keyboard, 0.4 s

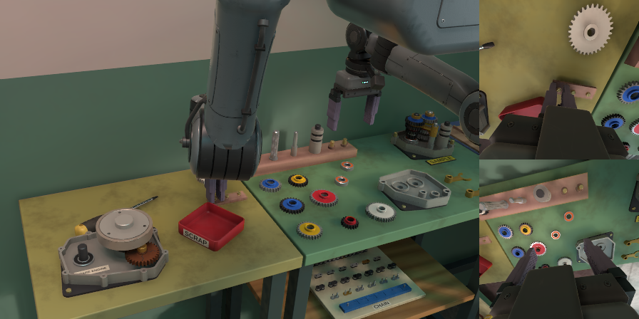R 293 526 1129, 0 100 0, 91 0 41, 94. L -18 660 990, 0 100 0, 91 0 42, 14. Base. Camera 682, 3 50 87, 100 -5 0

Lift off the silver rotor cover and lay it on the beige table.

L> r14
